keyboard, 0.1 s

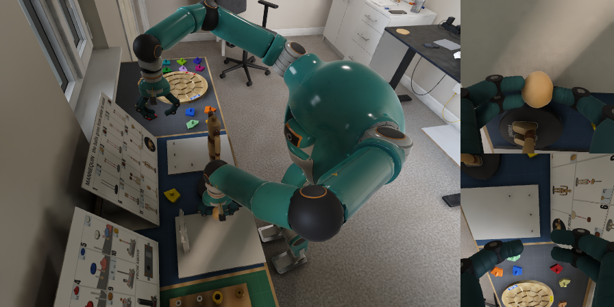R -210 570 689, -1 100 3, -98 -1 -19, 30, tips 0 -24 130, 12 22 131, -12 23 131. L -12 777 449, 0 100 8, -99 1 -17, 28, tips 0 24 129, 12 -21 131, -12 -21 131. Base. Camera 822, 3 73 68, 100 -4 0

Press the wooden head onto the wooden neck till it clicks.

L> r15 x15
